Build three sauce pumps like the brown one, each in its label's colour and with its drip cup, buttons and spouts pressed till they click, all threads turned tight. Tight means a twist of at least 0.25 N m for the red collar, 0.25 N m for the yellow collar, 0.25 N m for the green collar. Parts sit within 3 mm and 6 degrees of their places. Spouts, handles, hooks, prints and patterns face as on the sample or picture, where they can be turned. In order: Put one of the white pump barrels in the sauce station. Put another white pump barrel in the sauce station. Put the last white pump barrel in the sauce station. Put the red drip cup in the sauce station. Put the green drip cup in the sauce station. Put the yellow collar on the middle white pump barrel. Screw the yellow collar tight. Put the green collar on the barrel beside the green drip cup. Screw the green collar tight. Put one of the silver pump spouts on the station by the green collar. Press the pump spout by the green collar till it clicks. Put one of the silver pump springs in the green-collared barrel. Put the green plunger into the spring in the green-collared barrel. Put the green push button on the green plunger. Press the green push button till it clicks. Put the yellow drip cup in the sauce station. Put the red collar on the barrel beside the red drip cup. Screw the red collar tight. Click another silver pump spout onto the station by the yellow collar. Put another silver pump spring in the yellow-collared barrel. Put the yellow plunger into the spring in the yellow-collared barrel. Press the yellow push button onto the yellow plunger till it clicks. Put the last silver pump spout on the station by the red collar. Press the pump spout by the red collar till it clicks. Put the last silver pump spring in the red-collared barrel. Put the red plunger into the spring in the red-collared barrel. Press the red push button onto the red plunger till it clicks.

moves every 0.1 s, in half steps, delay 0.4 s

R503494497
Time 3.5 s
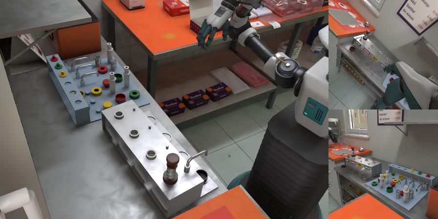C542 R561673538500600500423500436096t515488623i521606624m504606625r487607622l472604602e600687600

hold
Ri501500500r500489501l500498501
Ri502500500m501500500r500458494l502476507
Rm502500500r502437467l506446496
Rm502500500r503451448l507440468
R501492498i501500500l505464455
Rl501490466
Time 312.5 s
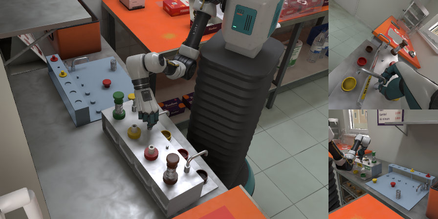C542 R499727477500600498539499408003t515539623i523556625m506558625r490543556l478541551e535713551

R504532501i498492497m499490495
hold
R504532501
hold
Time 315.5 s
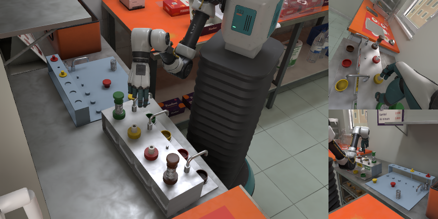C542 R489705487497600497494497400043t515517625i524576626m506576626r490540566l478539559e529712553

R457484548496540501500
R456486550496540501500
R451490554496540501500
R448496557494540502500
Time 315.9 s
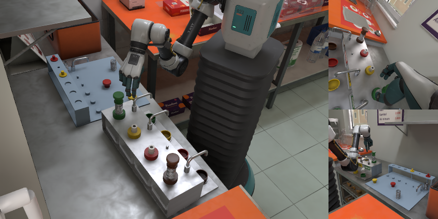C542 R481701496495600495466494406043t515517625i524576626m506576626r490540566l478539559e524713560

R443502562494540502500
R438510568494540502500
R433516571496540501500
R432522574496540499500
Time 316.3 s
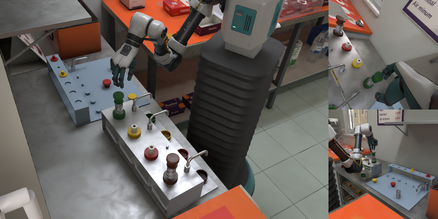C542 R471699506493600494441491420043t515517625i524576626m506576626r490540566l478539559e516712574

R433526571494540500500
R435526564494538500500
R440522559494540500500
R443518554494540500500
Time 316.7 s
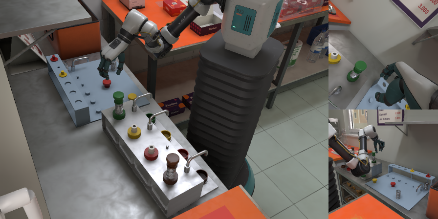C542 R457702519491599493421488440043t515517625i524576626m506576626r490540566l478539559e505705598

R445518553494540500500
R446516553494540500500
R449516554494540502500
R450516558494540502500
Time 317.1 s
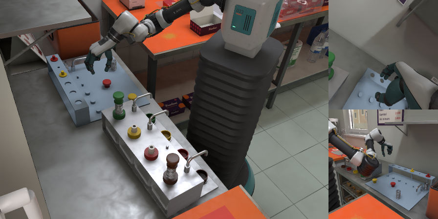C542 R443707533489599491408487464043t515517625i524576626m506576626r490540566l478539559e499692617

R451516560494540500500
R451516562494540500500
R452518566494540500500
R451520570494540500500
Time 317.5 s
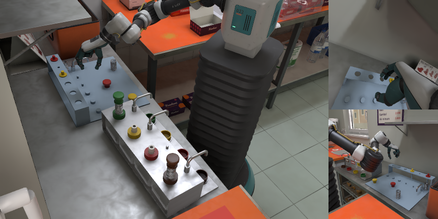C542 R431711544486599490401486492043t515517625i524576626m506576626r490540566l478539559e496683624

R452520572493540498500
R452520574493540498500
R452522578492540500500
R452522578492538500500
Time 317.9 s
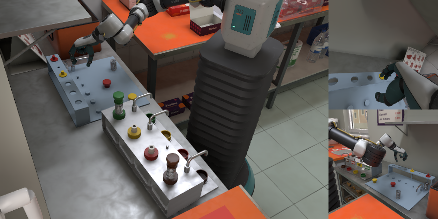C542 R421715557484598489403487520043t515517625i524576626m506576626r490540566l478539559e493674628

R453524582494540500500
R454524580491540498500
R456528579491538498500
R454528580492538500500
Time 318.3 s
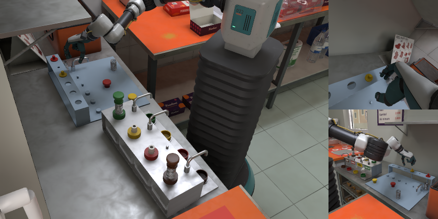C542 R410721572482598488413490547043t515517625i524576626m506576626r490540566l478539559e492669629

R457532577492538500500
R462532571494538500500
R473530551493530498500
R484526532496522499500
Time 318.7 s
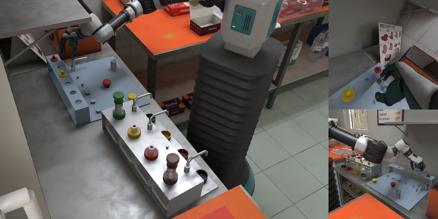C542 R399727589480597487429495570043t515517625i524576626m506576626r490540566l478539559e493677625

R496514514498512501500
hold
hold
hold
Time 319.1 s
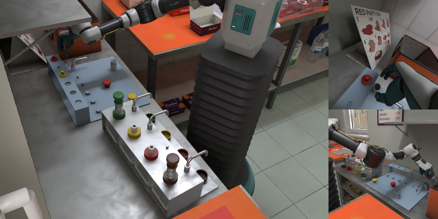C542 R391734602479597487447500585043t515517625i524576626m506576626r490540566l478539559e492684615

hold
R504516499
R504538499
R504556499
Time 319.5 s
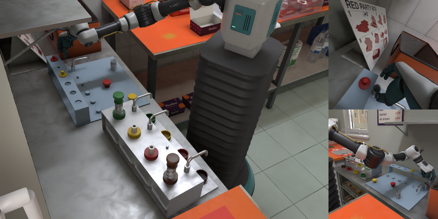C542 R391735603478597487450500587043t515517625i524576626m506576626r490540566l478539559e492685613

R504556499t500507500i500494500m500493500
R504548499i500489500m500489500
R504532499t500506500i500494500m500494500
R504516501t500505500i500495500m500495500
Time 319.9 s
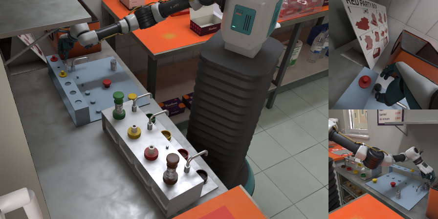C542 R391741603478597487450501587043t515517625i524576626m506576626r490540566l478539559e493689609

Rt500505500
Rt500502499m500497499
Rt500508498i499496499m500496498r500500498l501500499
Rt501513496i499494498m500493497r500500497l501500497
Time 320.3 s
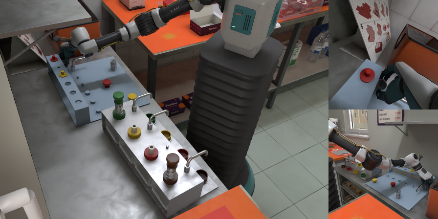C542 R391750602478597487450500587028t515524625i524567626m506568626r490540566l478539559e494692604

Rt501514496i499494498r500500497
Rt501515496i499493498m499492497r500500497l501500497
Rt501512498i499494499m499493498r500500497
Rt500509498i499495499m500494498r500500497l500500498
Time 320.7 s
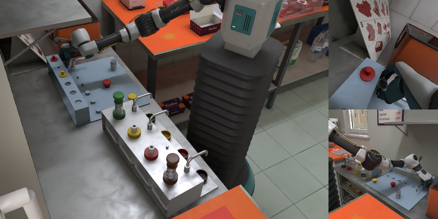C542 R391751603478597487450500587025t515526624i524565625m507566625r490540564l479539558e494692604

Rm500494498r500500497l500500498
R504490499t501510498l500500498
R504470499r500501497l500501498
R504448501
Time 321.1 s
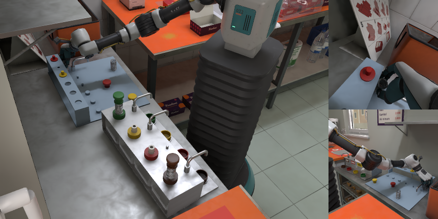C542 R391751603478597487450500587024t515526624i524565626m506566625r490540561l479539555e494692604

R506438498
R510442493r499501499l500501499
R527456471501492498500
R548470449505484496500
